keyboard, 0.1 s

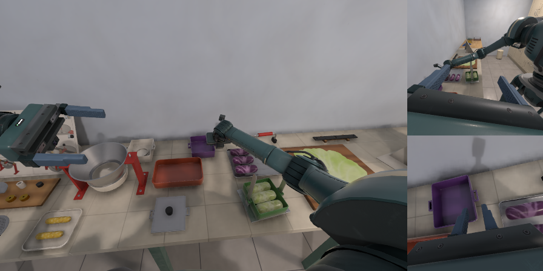R 60 546 630, -8 82 57, 99 1 13, 30. L -233 208 270, 98 15 12, 9 22 -97, 110. Base. Head -25 38. Camera 626, 0 62 79, 100 0 0

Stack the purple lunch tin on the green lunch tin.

R> a1 f11 w3
